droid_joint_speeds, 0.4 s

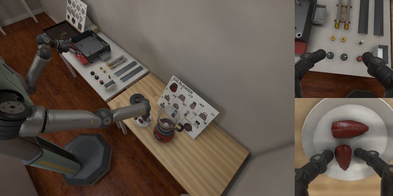R joints 45 18 -26 24 -52 -50 -38, 606 -331 23, -1 0 -100, -1 100 0, 30, tips 0 -25 145, 23 102 129, 0 23 147, -23 103 129. L joints -2 7 1 139 38 -95 58, 508 308 375, 67 4 -74, 4 -100 -1, 53, tips 0 37 145, 23 -100 131, 0 -34 146, -23 -98 133. Torso joints 926. Base. Camera 273 -715 1131, 37 39 -84, 73 -69 0

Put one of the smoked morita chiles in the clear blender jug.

[0.03, -0.02, 0.00, -0.08, 0.06, 0.02, -0.07, 0.81, 0.000, 0.009, 0.000, 0.000, 0.000, 0.000, 0.000, -0.010, -0.001, 0.000, 0.000, 0.000, 0.00, 0.00, 0.00, 0.00, 0.00, 0.00, 0.00, 0.57, 0.000, 0.000, 0.000, 0.000, 0.000, 0.000, 0.000, 0.000, 0.000, 0.000, 0.000, 0.000, 0.000, 0.000, 0.000, 0.000]
